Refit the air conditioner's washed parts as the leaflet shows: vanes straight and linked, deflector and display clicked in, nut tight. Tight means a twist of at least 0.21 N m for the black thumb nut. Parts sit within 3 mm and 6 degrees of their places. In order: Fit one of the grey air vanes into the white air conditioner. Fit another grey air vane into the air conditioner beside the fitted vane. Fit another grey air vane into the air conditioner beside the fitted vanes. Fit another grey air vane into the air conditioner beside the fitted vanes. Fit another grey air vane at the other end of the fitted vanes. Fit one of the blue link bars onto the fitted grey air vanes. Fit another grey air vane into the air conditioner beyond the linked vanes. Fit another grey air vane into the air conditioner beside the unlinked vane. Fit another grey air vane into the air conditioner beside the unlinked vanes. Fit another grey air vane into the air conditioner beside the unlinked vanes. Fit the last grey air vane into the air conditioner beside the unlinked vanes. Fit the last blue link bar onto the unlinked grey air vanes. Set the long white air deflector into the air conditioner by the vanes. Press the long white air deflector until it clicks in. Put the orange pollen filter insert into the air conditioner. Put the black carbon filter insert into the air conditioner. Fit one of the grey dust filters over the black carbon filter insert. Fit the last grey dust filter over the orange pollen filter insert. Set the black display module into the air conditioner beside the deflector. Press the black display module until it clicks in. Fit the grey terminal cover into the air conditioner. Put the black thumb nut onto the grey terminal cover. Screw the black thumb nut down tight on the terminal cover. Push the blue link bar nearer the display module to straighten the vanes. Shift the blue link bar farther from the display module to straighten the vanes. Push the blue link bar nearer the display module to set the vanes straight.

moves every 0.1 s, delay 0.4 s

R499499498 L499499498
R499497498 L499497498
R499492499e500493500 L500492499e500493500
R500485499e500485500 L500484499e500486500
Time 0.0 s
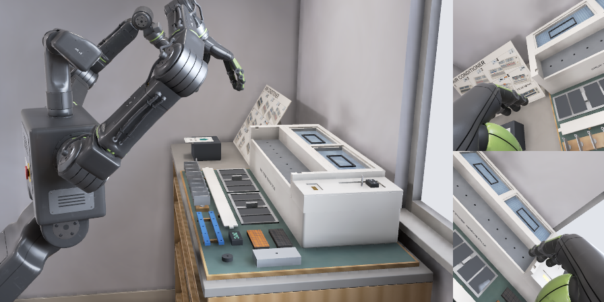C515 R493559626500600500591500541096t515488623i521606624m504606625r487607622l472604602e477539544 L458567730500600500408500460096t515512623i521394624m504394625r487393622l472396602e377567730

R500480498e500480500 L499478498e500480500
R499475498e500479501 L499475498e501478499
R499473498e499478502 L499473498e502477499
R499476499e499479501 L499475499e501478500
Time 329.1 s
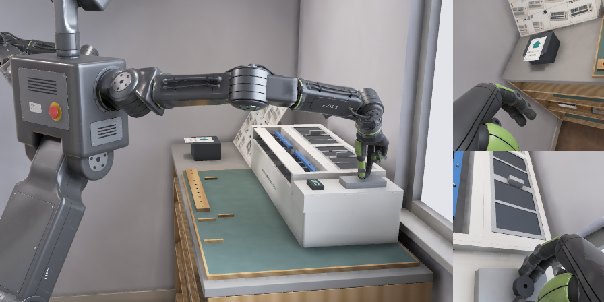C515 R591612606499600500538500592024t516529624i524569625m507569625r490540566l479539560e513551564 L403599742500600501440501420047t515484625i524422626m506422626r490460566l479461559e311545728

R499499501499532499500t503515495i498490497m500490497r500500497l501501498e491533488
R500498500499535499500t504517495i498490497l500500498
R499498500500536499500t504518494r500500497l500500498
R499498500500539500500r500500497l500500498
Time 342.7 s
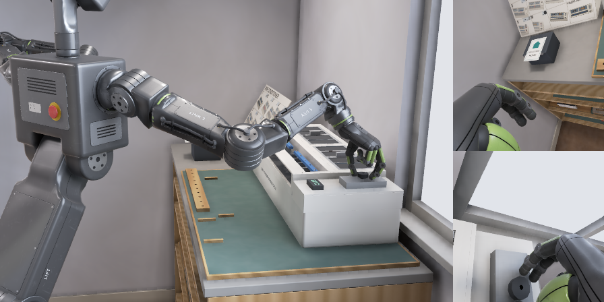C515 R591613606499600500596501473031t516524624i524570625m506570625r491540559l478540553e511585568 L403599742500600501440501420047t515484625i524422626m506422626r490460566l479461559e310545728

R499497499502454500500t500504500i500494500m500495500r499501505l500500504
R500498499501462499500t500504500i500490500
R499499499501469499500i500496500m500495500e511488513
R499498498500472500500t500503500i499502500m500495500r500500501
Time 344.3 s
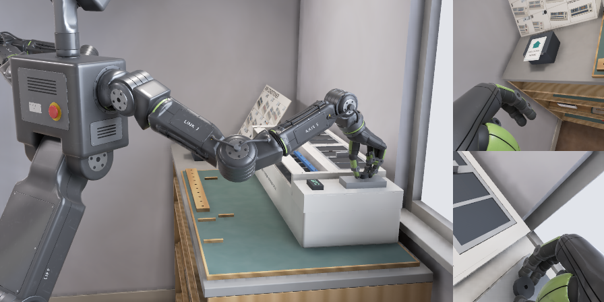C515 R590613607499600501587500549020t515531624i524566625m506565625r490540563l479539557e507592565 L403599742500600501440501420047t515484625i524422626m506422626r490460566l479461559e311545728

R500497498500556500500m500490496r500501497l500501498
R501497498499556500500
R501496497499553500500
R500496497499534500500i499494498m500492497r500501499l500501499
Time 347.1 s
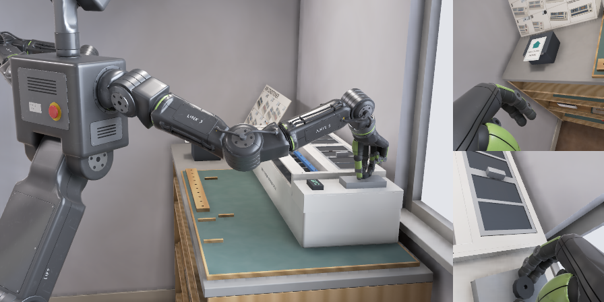C515 R591613607499600500554500584025t515528625i524567626m507567626r490540566l478539560e510586567 L403599742500600501440501420047t515484625i524422626m506422626r490460566l479461559e311545728

R498498499500537500500t503520493m499490496r500500497e485523489
R499497500499544500500i498488497r500500497l501501497
R499497501500551499500m500490496r500500497
R499497500500554499500r500500497l500500498
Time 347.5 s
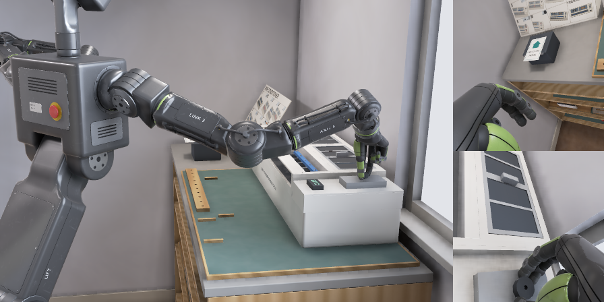C515 R591613607499600501552499585021t514530624i524565625m506566625r490541565l478539558e512584570 L403599742500600501440501420047t515484625i524422626m506422626r490460566l479461559e310545728

R499497500500555500500i498488496m500491497r500500497l500500498
R500497500500556500500
R500497499500555499500r500501497l500501498
R500497498499556499500
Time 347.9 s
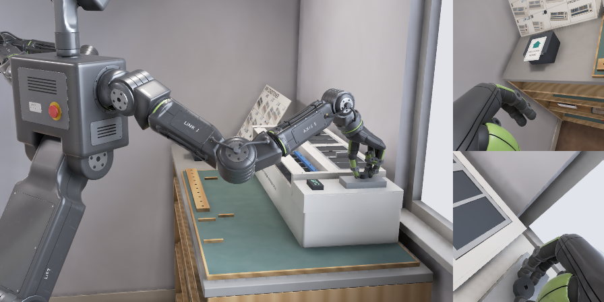C515 R591613607499600501591500542019t515531624i524565626m506565625r490540561l479540555e506593566 L403599742500600501440501420047t515484625i524422626m506422626r490460566l479461559e310545728

R500496497499556500500t501512496i499493498m500495498r500500499l500500499
R500496497500555500500t500503500i500499500m500499500r500499501l500499501
R500496498499538499500t500499500i500503500m500503500
R499497498499495500500t501498500i500505500m500505500r500500501
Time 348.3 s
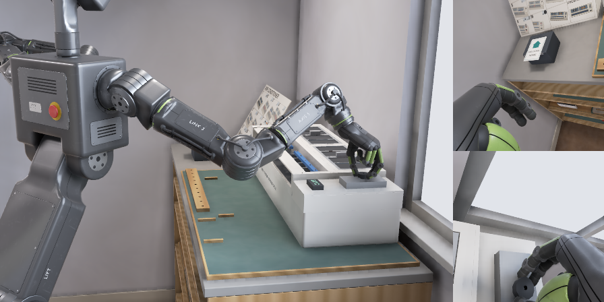C515 R591613607499600502588501452019t515530624i524564625m506564625r490541558l479541553e510594575 L403599742500600501440501420047t515484625i524422626m506422626r490460566l479461559e311545728

R498499498500460500500t502496499i500508500m500507500r500500502l500500501e490512457
R497500498500446500500i500505500m500504500l501499502
R497500500500443501500t500497499i499503500r499501504l501498503
R498499501500443501500t500499500m500501500r499501504
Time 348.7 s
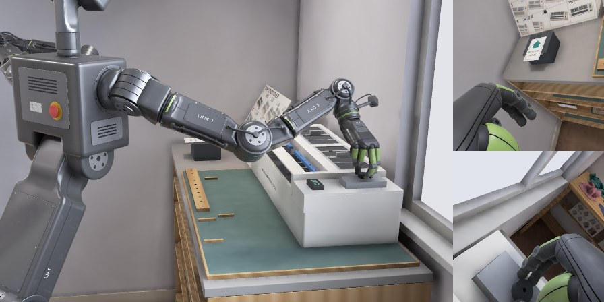C515 R591612607500600501544501410024t514526625i524565625m506565625r491540558l478540553e516589596 L403600743500600501440501420047t515484625i524422626m506422626r490460566l479461559e311545728

R499499502501443500500t500500501r500500504l500500502
R499499502501444500500r500499503l500500502
R498498500501444500500r500500502
R498498499501445500500r500500502l500500502
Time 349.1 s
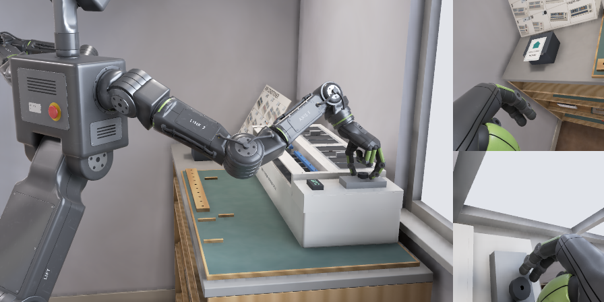C515 R591613606499600500594501467034t515522624i524571625m506571625r490540562l479538556e511593576 L403599742500600501440501420047t515484625i524422626m506422626r490460566l479461559e310545728

R499498499502449499500t500505500i500492500m500493500l500501502
R499498500502457499500i500490500m500490500
R499497499501465499500t500505500i500495500m500496500
R498498499500469500500t500505500i500501500m500502500
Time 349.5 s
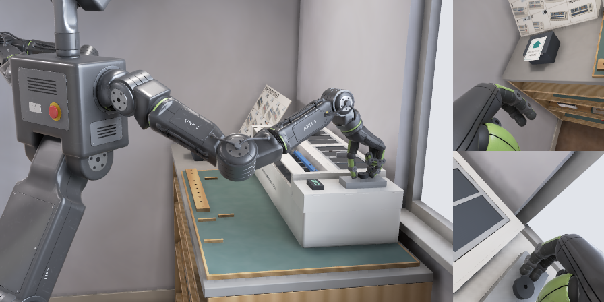C515 R590613607498600500588502547034t515523625i524571625m506571625r490540565l479538558e507591564 L403599742500600501440501420047t515484625i524422626m506422626r490460566l479461559e311545728

R497498499500488500500t500505500i500502499
R497498500501514500500t500504499i499494499m500496499r500500499l501500499e493515496
R498498500501529500500t501511496i499489498m500491498r500500497l501500497
R499499500500537499500t502514495i499488497m500489497e486523489
